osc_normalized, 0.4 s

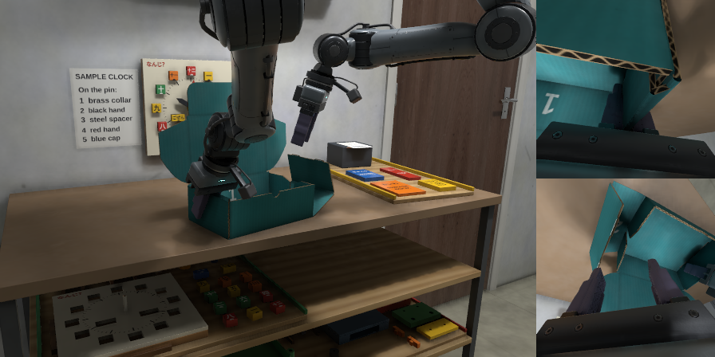R 294 -134 175, 23 18 -96, -64 77 0, 62. L 308 122 36, 51 4 -86, -8 100 0, 13. Base. Camera -490 515 314, 79 -56 -23, -58 -82 1

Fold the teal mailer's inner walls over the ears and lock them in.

[0.063, -0.149, -0.049, 0.270, 0.021, -0.351, -0.32, 0.000, 0.000, 0.000, 0.000, 0.000, 0.000, 0.81, 0.000, 0.000, 0.000]
